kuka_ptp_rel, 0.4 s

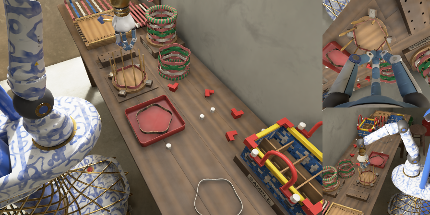R joints -21 16 6 101 -2 63 4, 448 191 184, 0 0 -100, 92 40 0, 0, tips 0 -8 147, 5 3 147, -6 2 148. Torso joints 476. Base. Camera 195 -593 757, 29 56 -77, 88 -48 -1

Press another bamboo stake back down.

PTP_REL {A1 3.95, A2 -9.43, A3 -1.62, A4 12.63, A5 1.14, A6 -3.24, A7 -5.89}
SET_thumb({thumb_x 0.0, thumb_y -4.3, thumb_z 1.5})
SET_index({index_x 4.9, index_y 2.4, index_z 2.7})
SET_middle({middle_x -6.6, middle_y 3.2, middle_z 3.6})
